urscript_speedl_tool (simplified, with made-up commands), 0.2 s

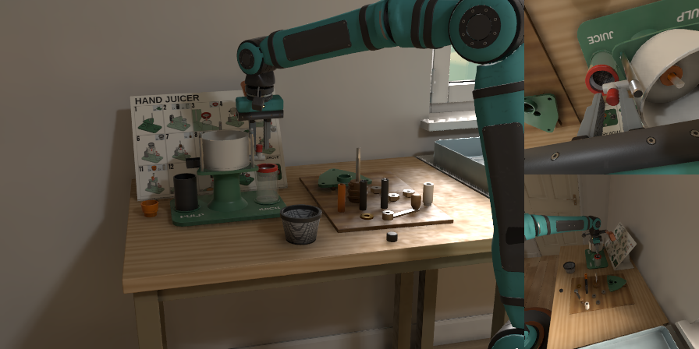R -16 337 1388, -2 99 13, -98 0 -19, 22. Camera 505, -1 29 96, 100 3 0

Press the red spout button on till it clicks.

speedl(in_tool([-0.007, -0.001, -0.046, 0.00, 0.41, 0.00]), a=5)
rq_move(205)
